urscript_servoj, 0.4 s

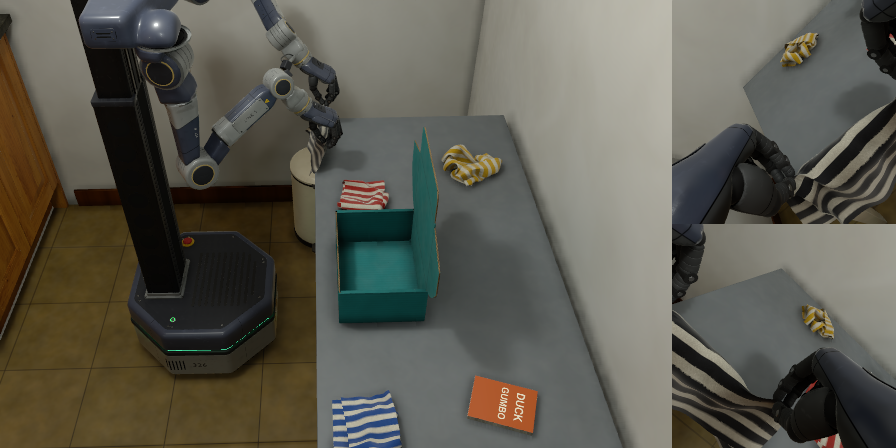R joints 9 9 -37 112 -8 -83 20, 442 -63 893, 3 0 -100, 99 15 3, 0, tips 16 42 122, 21 57 124, 4 58 124, -13 54 122, -27 56 109. L joints 53 69 -112 117 24 -66 74, 439 131 892, 3 -1 -100, -99 14 -3, 0, tips 16 -43 122, 20 -57 125, 4 -57 124, -12 -53 121, -28 -55 109. Torso joints 611. Base. Camera 448 -1612 2044, 1 72 -69, 100 -2 0
servoj([0.1576, 0.1561, -0.6539, 1.9613, -0.1422, -1.4493, 0.3453]) # right
rq_move(255) # right
set_thumb([0.016, 0.042, 0.122]) # right
set_index([0.021, 0.057, 0.124]) # right
set_middle([0.004, 0.058, 0.124]) # right
set_ring([-0.013, 0.054, 0.122]) # right
set_little([-0.027, 0.056, 0.109]) # right
servoj([0.9268, 1.2125, -1.9568, 2.0419, 0.4136, -1.1502, 1.2851]) # left
rq_move(255) # left
set_thumb([0.016, -0.043, 0.122]) # left
set_index([0.020, -0.057, 0.125]) # left
set_middle([0.004, -0.057, 0.124]) # left
set_ring([-0.012, -0.053, 0.121]) # left
set_little([-0.028, -0.055, 0.109]) # left
set_torso([0.611])
set_base([0.000, 0.000, 0.0000])

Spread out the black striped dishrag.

servoj([0.1750, 0.2503, -0.6533, 1.8347, -0.0797, -1.3860, 0.3579]) # right
set_thumb([0.017, 0.048, 0.120]) # right
set_index([0.020, 0.051, 0.122]) # right
set_middle([0.004, 0.057, 0.124]) # right
set_ring([-0.013, 0.055, 0.122]) # right
servoj([0.8691, 1.2178, -1.9129, 1.9060, 0.4669, -1.0755, 1.2333]) # left
set_thumb([0.016, -0.051, 0.119]) # left
set_index([0.020, -0.050, 0.123]) # left
set_middle([0.004, -0.056, 0.124]) # left
set_torso([0.610])
